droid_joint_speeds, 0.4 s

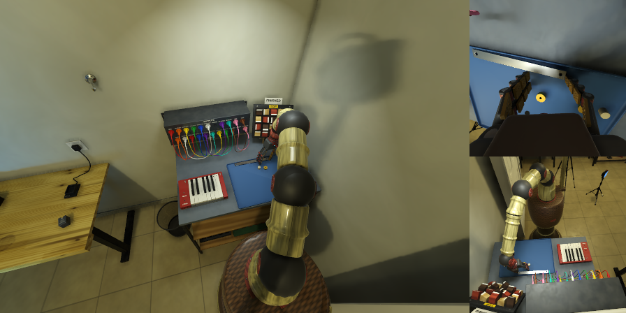R joints 44 50 24 61 12 52 -44, 560 -445 32, 3 20 -98, -13 -97 -20, 81. Torso joints 276. Base. Camera 43 142 964, 54 -35 -77, -55 -84 0

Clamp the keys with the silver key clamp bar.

[-0.04, -0.07, 0.04, 0.09, 0.02, -0.06, 0.02, 0.39, 0.000, 0.000, 0.000, 0.000]
